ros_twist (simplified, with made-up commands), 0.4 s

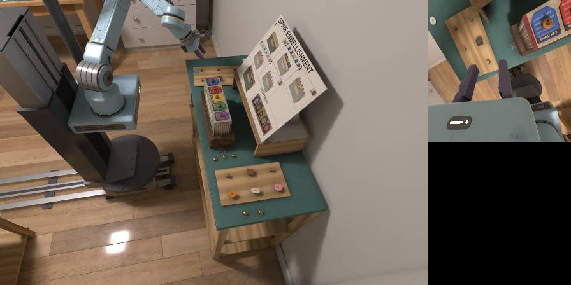R 513 45 1013, 54 -9 -83, -18 -98 -1, 39. Base. Camera 459 -832 1670, 8 55 -83, 99 -9 4

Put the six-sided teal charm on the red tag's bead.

twist: {linear: {x: -0.065, y: 0.188, z: -0.110}, angular: {x: 0.07, y: 0.29, z: -0.21}}
gripper: {position: 0.039}
cmd_vel: {linear: {x: 0.000, y: 0.000}, angular: {z: 0.000}}
